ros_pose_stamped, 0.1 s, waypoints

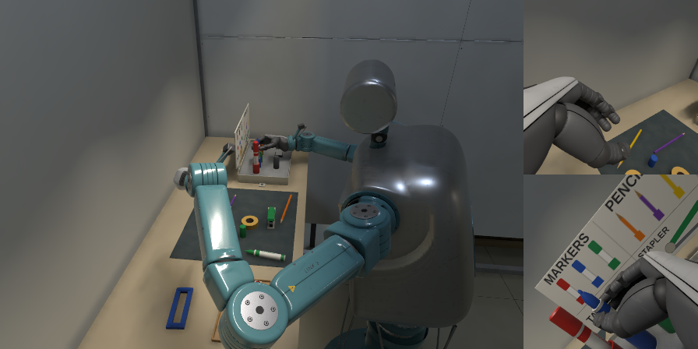R 610 -378 111, 26 96 4, 97 -26 -2, 12, tips 15 31 124, 21 58 126, 5 59 125. L 521 177 269, -1 -71 -71, -100 1 0, 29, tips 15 -25 124, 21 -69 126, 4 -69 125. Base. Camera 76 876 776, 33 -80 -50, -93 -38 -1
right_pose: {position: {x: 0.6097, y: -0.3784, z: 0.1109}, orientation: {x: -0.553, y: -0.417, z: -0.569, w: 0.444}}
right_gripper: {position: 0.0125}
right_thumb: {thumb_x: 0.0149, thumb_y: 0.0313, thumb_z: 0.1243}
right_index: {index_x: 0.0205, index_y: 0.0582, index_z: 0.1257}
right_middle: {middle_x: 0.0045, middle_y: 0.0594, middle_z: 0.1250}
left_pose: {position: {x: 0.5210, y: 0.1774, z: 0.2689}, orientation: {x: 0.649, y: -0.657, z: 0.270, w: 0.272}}
left_gripper: {position: 0.0287}
left_thumb: {thumb_x: 0.0152, thumb_y: -0.0250, thumb_z: 0.1244}
left_index: {index_x: 0.0215, index_y: -0.0685, index_z: 0.1256}
left_middle: {middle_x: 0.0038, middle_y: -0.0689, middle_z: 0.1251}
base: {forward: 0.0000, left: 0.0000, turn_left: 0.000}

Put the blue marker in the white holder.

right_pose: {position: {x: 0.6097, y: -0.3785, z: 0.1050}, orientation: {x: -0.554, y: -0.417, z: -0.568, w: 0.443}}
right_gripper: {position: 0.0007}
right_thumb: {thumb_x: 0.0161, thumb_y: 0.0405, thumb_z: 0.1223}
right_index: {index_x: 0.0206, index_y: 0.0514, index_z: 0.1238}
right_middle: {middle_x: 0.0044, middle_y: 0.0577, middle_z: 0.1245}
left_pose: {position: {x: 0.5218, y: 0.1773, z: 0.2686}, orientation: {x: 0.652, y: -0.654, z: 0.274, w: 0.270}}
left_thumb: {thumb_x: 0.0154, thumb_y: -0.0249, thumb_z: 0.1244}
left_middle: {middle_x: 0.0038, middle_y: -0.0682, middle_z: 0.1251}
base: {forward: 0.0003, left: 0.0005, turn_left: 0.000}
